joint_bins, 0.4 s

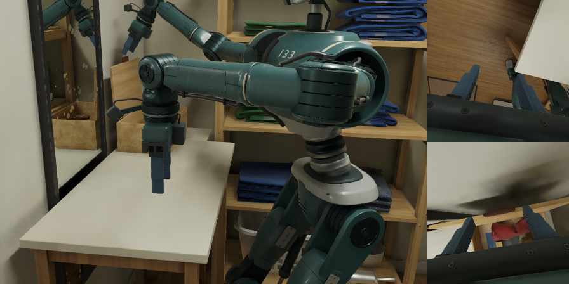R joints 84 73 -38 51 61 -93 -10, 455 -718 365, 47 -19 -86, -37 -93 1, 80. L joints 103 57 -99 107 -82 89 -148, 441 258 217, 0 -1 -100, -30 -95 1, 60. Torso joints 409. Base. Camera 527 1045 542, -22 -93 -30, -97 22 2

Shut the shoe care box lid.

123 129 128 128 131 132 128 184 128 128 128 128 128 128 128 138 128 128 128 128
